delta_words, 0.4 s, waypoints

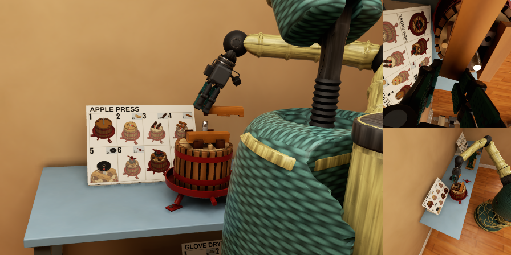R 51 270 1315, -43 90 -5, 8 -1 -100, 29. Camera 591, 1 26 97, 100 -5 0

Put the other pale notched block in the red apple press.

R left 63 down 32 near 21 ccw 9 close 10
